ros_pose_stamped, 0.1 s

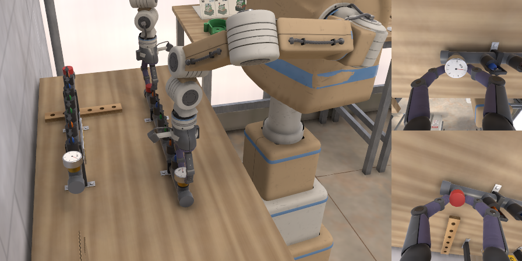R 333 -332 69, 0 0 -100, -9 100 0, 26, tips 0 -21 145, 0 22 146. L 387 165 84, 0 0 -100, -6 -100 0, 35, tips 0 25 145, 0 -27 146. Base. Camera 695 1043 840, -30 -77 -56, -94 35 1
right_pose: {position: {x: 0.3332, y: -0.3319, z: 0.0691}, orientation: {x: 0.047, y: -0.999, z: 0.000, w: 0.000}}
right_gripper: {position: 0.0258}
right_thumb: {thumb_x: 0.0000, thumb_y: -0.0205, thumb_z: 0.1452}
right_index: {index_x: 0.0000, index_y: 0.0218, index_z: 0.1460}
left_pose: {position: {x: 0.3867, y: 0.1647, z: 0.0840}, orientation: {x: 1.000, y: -0.029, z: 0.000, w: 0.002}}
left_gripper: {position: 0.0355}
left_thumb: {thumb_x: 0.0000, thumb_y: 0.0252, thumb_z: 0.1452}
left_index: {index_x: 0.0000, index_y: -0.0269, index_z: 0.1457}
base: {forward: 0.0000, left: 0.0000, turn_left: 0.000}

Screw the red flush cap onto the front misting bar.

right_pose: {position: {x: 0.3328, y: -0.3312, z: 0.0686}, orientation: {x: -0.196, y: -0.981, z: -0.001, w: 0.001}}
right_gripper: {position: 0.0113}
right_thumb: {thumb_x: 0.0000, thumb_y: 0.0046, thumb_z: 0.1333}
right_index: {index_x: 0.0000, index_y: -0.0161, index_z: 0.1271}
left_pose: {position: {x: 0.3885, y: 0.1657, z: 0.0819}, orientation: {x: 0.959, y: -0.283, z: -0.001, w: 0.002}}
left_gripper: {position: 0.0206}
left_thumb: {thumb_x: 0.0000, thumb_y: -0.0003, thumb_z: 0.1343}
left_index: {index_x: 0.0000, index_y: 0.0126, index_z: 0.1272}
base: {forward: 0.0000, left: 0.0001, turn_left: 0.000}
